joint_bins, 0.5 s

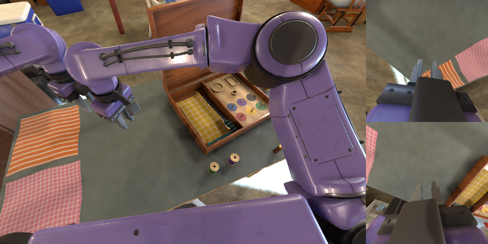R joints 122 -7 75 81 -27 -94 51, 398 139 182, 0 0 -100, 84 -55 0, 24. L joints 135 55 52 107 -35 -101 -49, 479 265 182, 0 0 -100, -84 54 0, 24. Torso joints 680. Base. Camera 120 -8 582, 53 -7 -84, -12 -99 0

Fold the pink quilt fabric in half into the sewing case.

128 128 128 127 128 128 128 66 128 128 128 128 128 128 128 66 128 128 128 192
